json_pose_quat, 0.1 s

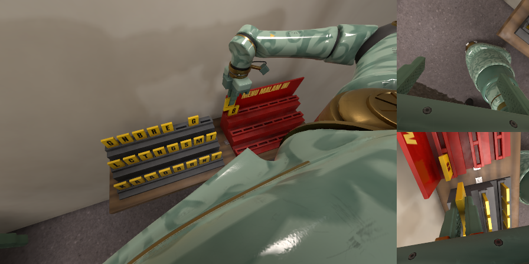R 350 -407 1049, 0 1 -100, -94 33 0, 8. L 312 328 1070, 0 0 -100, 0 -100 0, 110. Base. Head -38 56. Camera 94 -44 1455, 44 -34 -83, -61 -79 0
{"right": {"position": [0.350, -0.407, 1.049], "rotation": [0.005, -0.580, 0.815, 0.004], "gripper": 0.008}, "left": {"position": [0.312, 0.328, 1.070], "rotation": [0.000, 1.000, 0.001, 0.002], "gripper": 0.110}, "base": [0.000, 0.000, 0.000], "head": [-0.662, 0.976]}

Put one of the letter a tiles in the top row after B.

{"right": {"position": [0.333, -0.457, 1.047], "rotation": [0.003, -0.579, 0.815, 0.002], "gripper": 0.000}, "left": {"position": [0.312, 0.329, 1.069]}}
